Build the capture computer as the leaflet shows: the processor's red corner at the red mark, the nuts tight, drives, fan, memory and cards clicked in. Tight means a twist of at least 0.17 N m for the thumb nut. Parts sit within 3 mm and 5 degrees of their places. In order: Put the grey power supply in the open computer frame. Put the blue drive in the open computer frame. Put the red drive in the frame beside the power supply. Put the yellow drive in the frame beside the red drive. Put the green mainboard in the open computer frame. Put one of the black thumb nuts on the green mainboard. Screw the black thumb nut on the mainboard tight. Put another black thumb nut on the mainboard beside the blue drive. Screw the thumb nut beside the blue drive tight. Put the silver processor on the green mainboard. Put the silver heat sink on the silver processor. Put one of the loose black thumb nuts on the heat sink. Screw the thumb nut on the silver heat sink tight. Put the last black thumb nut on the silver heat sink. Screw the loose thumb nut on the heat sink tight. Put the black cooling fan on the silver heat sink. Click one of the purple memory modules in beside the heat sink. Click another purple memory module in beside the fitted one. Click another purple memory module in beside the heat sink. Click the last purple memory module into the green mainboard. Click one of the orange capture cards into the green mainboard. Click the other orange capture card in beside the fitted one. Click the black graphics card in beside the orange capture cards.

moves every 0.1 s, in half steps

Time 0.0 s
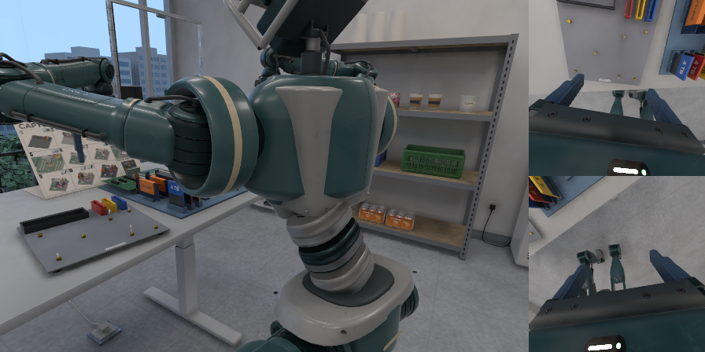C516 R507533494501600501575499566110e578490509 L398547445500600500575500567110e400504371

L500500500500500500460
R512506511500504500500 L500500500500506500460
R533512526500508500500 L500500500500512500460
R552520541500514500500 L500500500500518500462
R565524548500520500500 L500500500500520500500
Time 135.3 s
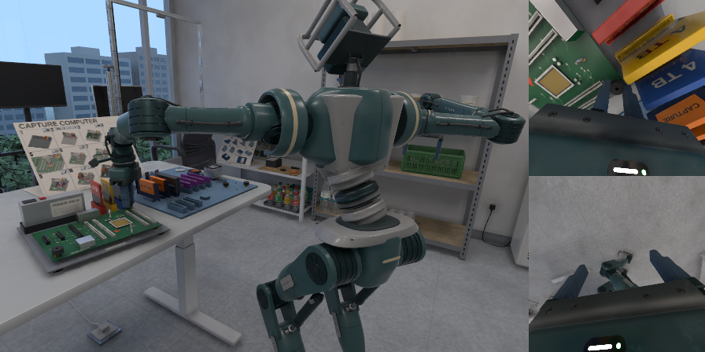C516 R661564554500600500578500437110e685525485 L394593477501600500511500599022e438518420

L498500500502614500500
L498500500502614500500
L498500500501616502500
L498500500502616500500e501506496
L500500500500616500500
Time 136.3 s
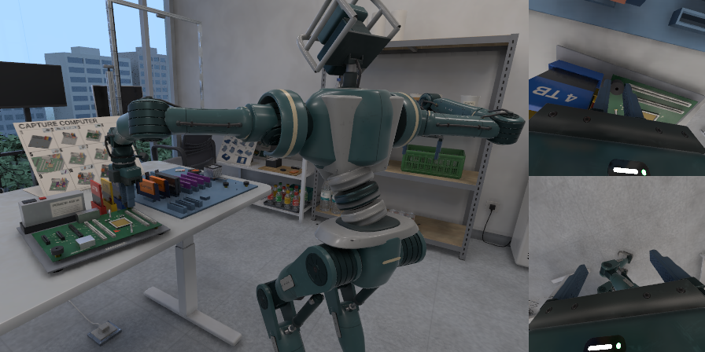C516 R661564554500600500578500437110e685525485 L394593477500600500575500433022e438519420

L500500500500614500500
L500500500500616500500
L500500500502616500500
L500500500502616500500
L500500500502616500500
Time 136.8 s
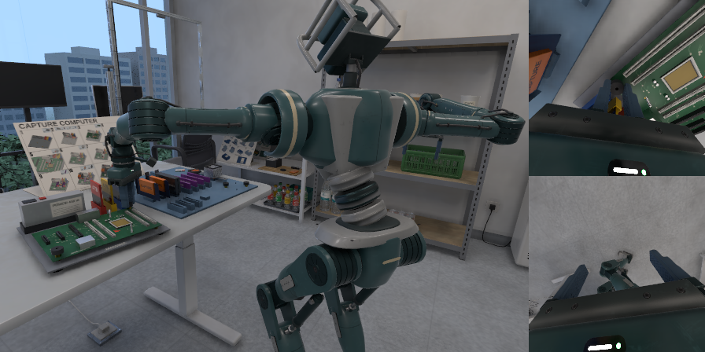C516 R661564554500600500578500437110e685525485 L394593477500600499475500403022e438519420

L500500500502608500500
L500500500502566500500
L500500500502524500500
hold
hold
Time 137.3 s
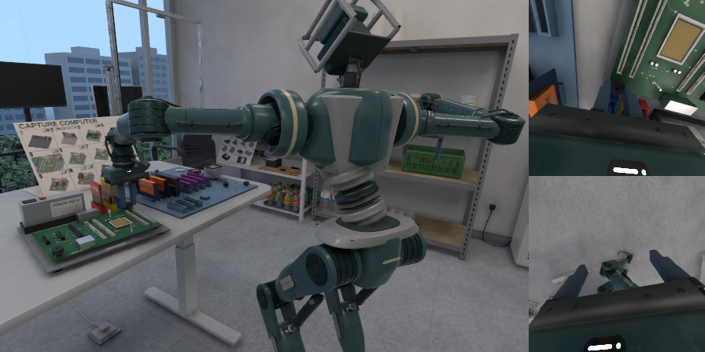C516 R661564554500600500578500437110e685525485 L394593477500600500439500421022e438518420

L500500500500452500510
L500500500500402500506
L500500500500386500500
L500500500500384500500
L500500500500386500500
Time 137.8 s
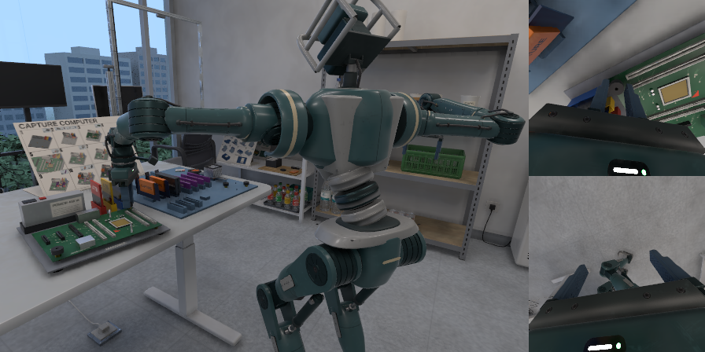C516 R661564554500600500578500437110e685525485 L394593477500600499524499403028e438518420

L500500500500386500500
L500500500500384500500
L500500500500384500500
L500500502500386500500
L500500502500386500500
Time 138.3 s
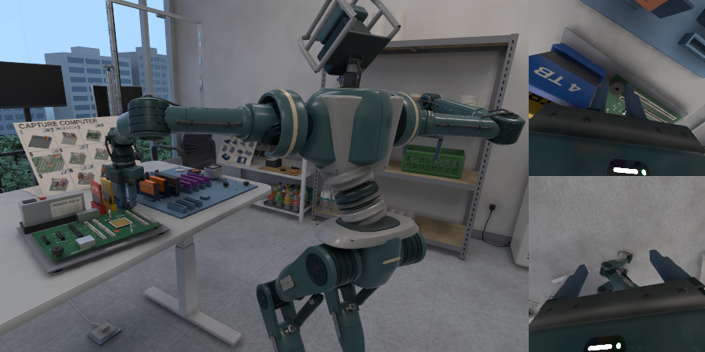C516 R661564554500600500578500437110e685525485 L394593477500600500597500476028e438518420

L500500500500384498500
L500500498500382498500
L500500500500384500500
L500500500500386500500
L500500500500386500500
